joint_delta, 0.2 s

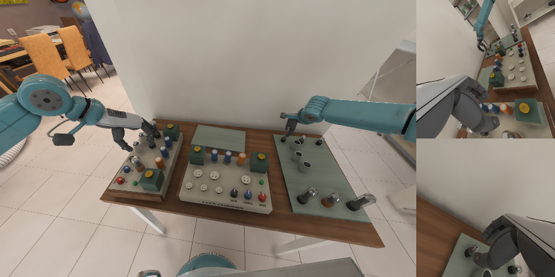R joints 98 58 -114 83 55 -51 75, 592 -442 86, 0 0 -100, 87 -50 0, 34, tips 15 22 124, 21 71 125, 4 72 126. L joints 70 53 -53 114 88 -74 -11, 460 175 215, 1 1 -100, -43 90 0, 45, tips 15 -17 124, 21 -77 125, 4 -77 125. Torso joints 315. Base. Head -6 47. Camera 145 -9 551, 68 -7 -73, -11 -99 0

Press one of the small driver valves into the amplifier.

R490496500495493507507500t500500500i500501500m500500500 L500500500500500500500501t500500500
